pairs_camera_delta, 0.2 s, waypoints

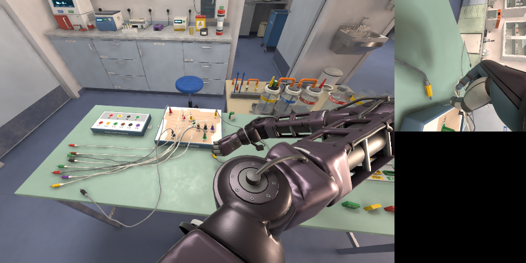R 76 74 601, -55 14 83, -67 52 -53, 8, tips 13 25 104, 13 54 105, 5 37 63, -8 34 56, -17 33 50. Base. Head -56 48. Camera 1412, 0 -67 -74

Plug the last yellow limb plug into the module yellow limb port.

position x=+2 y=+12 z=+17 rotation rx=+1.5 ry=+10.1 rz=+8.5 grip=+1 thumb thumb_x=+0 thumb_y=+0 thumb_z=+0 index index_x=-1 index_y=+1 index_z=+0 middle middle_x=+0 middle_y=+0 middle_z=+0 ring ring_x=+0 ring_y=+0 ring_z=+0 little little_x=+0 little_y=+0 little_z=+0 | base forward=+0 left=+0 turn_left=+0.1
